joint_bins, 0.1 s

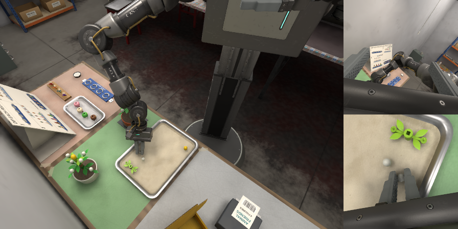R joints 55 53 -113 97 -10 -35 -79, 470 -353 21, 46 8 -89, 17 -98 0, 14. L joints 95 23 -51 144 -47 -25 -33, 326 -76 693, 14 -99 -7, -95 -16 27, 110. Torso joints 907. Camera 827 -96 865, -57 -16 -80, -28 96 0

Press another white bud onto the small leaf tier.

128 128 128 128 128 128 128 0 128 128 128 128 128 128 128 255 128
